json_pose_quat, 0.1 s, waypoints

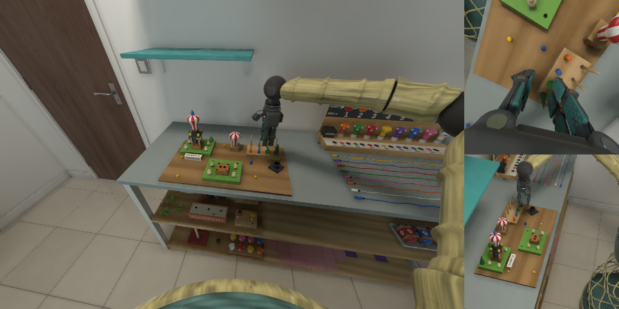R 763 -154 148, -1 0 -100, 100 7 -1, 36. Camera 136 1 554, 78 1 -62, 1 -100 0
{"arm": {"position": [0.763, -0.154, 0.148], "rotation": [0.002, -0.681, -0.733, 0.002], "gripper": 0.036}}

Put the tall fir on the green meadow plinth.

{"arm": {"position": [0.789, -0.210, 0.146], "rotation": [0.001, -0.661, -0.751, 0.004]}}
